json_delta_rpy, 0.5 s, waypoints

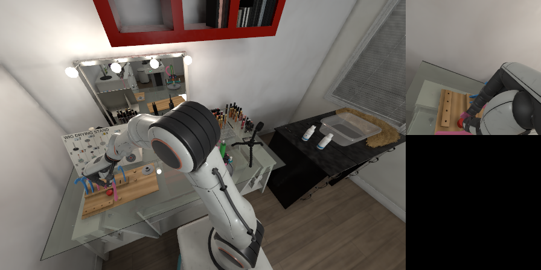R 477 469 236, -3 12 -99, 31 95 10, 0, tips 22 57 176, 23 76 178, 9 64 89, -15 61 79, -31 60 72. Base. Camera 19 130 873, 68 -25 -69, -34 -94 0

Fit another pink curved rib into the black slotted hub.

{"arm": {"position": {"x": -28.0, "y": -154.7, "z": 23.6}, "rotation": {"roll": -0.8, "pitch": -0.2, "yaw": -14.5}, "thumb": {"thumb_x": 4.3, "thumb_y": 30.0, "thumb_z": -12.9}, "index": {"index_x": 5.2, "index_y": -29.4, "index_z": -13.5}, "middle": {"middle_x": 0.0, "middle_y": -0.3, "middle_z": 0.4}, "ring": {"ring_x": -0.4, "ring_y": 0.5, "ring_z": -0.4}, "little": {"little_x": 0.9, "little_y": -0.5, "little_z": 0.4}}, "base": {"forward": 0.0, "left": 0.1, "turn_left": 0.0}}
